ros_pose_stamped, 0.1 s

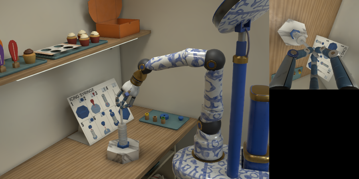R 499 12 292, 54 0 -84, 74 -47 48, 9, tips 0 -12 146, 9 6 146, -13 7 146. Camera -40 1457 940, 29 -89 -35, -96 -29 -4
pose: {position: {x: 0.4989, y: 0.0124, z: 0.2917}, orientation: {x: 0.823, y: 0.493, z: 0.241, w: 0.147}}
gripper: {position: 0.0089}
thumb: {thumb_x: 0.0000, thumb_y: -0.0118, thumb_z: 0.1457}
index: {index_x: 0.0094, index_y: 0.0057, index_z: 0.1460}
middle: {middle_x: -0.0127, middle_y: 0.0073, middle_z: 0.1460}

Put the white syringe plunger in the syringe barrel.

pose: {position: {x: 0.4989, y: 0.0125, z: 0.2745}, orientation: {x: 0.823, y: 0.493, z: 0.241, w: 0.147}}
gripper: {position: 0.0000}
thumb: {thumb_x: -0.0010, thumb_y: -0.0077, thumb_z: 0.1438}
index: {index_x: 0.0038, index_y: 0.0052, index_z: 0.1438}
middle: {middle_x: -0.0030, middle_y: 0.0019, middle_z: 0.1410}
